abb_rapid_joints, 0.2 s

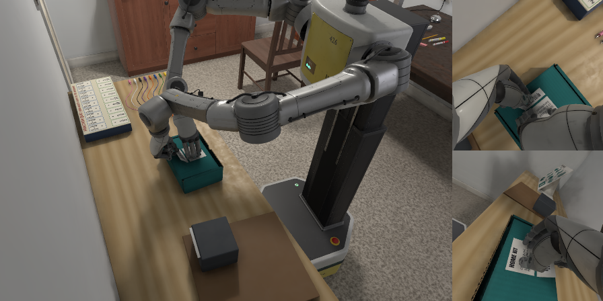R joints 85 44 -119 90 -23 23 99, 560 -46 84, -8 1 -100, 4 100 1, 29, tips 15 27 134, 24 73 136, 7 72 135, -11 74 131. L joints 83 24 -90 74 101 -67 67, 625 -40 111, -70 -15 -70, -71 4 70, 0, tips 19 -54 133, 17 -70 135, 7 -48 68, -11 -46 61. Torso joints 758. Base. Camera 771 796 911, -27 -67 -69, -94 35 3
T_ROB_R: MoveAbsJ [84.8,44.1,-118.7,89.8,-22.7,22.8,98.6], vmax, fine, tool0;
T_ROB_R: g_MoveTo 29.2;
T_ROB_R: Set_thumb [14.7,27.4,134.3];
T_ROB_R: Set_index [24.4,73.4,135.8];
T_ROB_R: Set_middle [6.7,72.1,134.5];
T_ROB_R: Set_ring [-11.2,73.9,131.0];
T_ROB_L: MoveAbsJ [83.0,23.6,-89.6,74.0,100.8,-67.3,66.7], vmax, fine, tool0;
T_ROB_L: g_MoveTo 0.0;
T_ROB_L: Set_thumb [19.2,-53.9,133.0];
T_ROB_L: Set_index [16.8,-69.9,135.1];
T_ROB_L: Set_middle [7.2,-48.3,67.9];
T_ROB_L: Set_ring [-10.6,-46.1,60.6];
Set_torso [758.5];
Set_base [0.0,0.0,0.0];

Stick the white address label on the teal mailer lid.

T_ROB_R: MoveAbsJ [84.5,43.8,-119.1,89.2,-22.7,23.0,98.7], vmax, fine, tool0;
T_ROB_R: g_MoveTo 30.8;
T_ROB_R: Set_thumb [14.5,27.6,134.3];
T_ROB_R: Set_index [24.4,73.5,135.8];
T_ROB_R: Set_middle [6.7,76.3,137.5];
T_ROB_R: Set_ring [-11.2,74.1,130.8];
T_ROB_L: MoveAbsJ [83.1,23.6,-89.5,73.8,100.9,-67.4,66.6], vmax, fine, tool0;
T_ROB_L: g_MoveTo 3.8;
T_ROB_L: Set_thumb [16.7,-39.8,134.0];
T_ROB_L: Set_index [16.8,-79.5,135.1];
T_ROB_L: Set_middle [7.2,-47.3,72.4];
T_ROB_L: Set_ring [-10.6,-45.1,65.2];
Set_base [0.2,0.0,0.0];
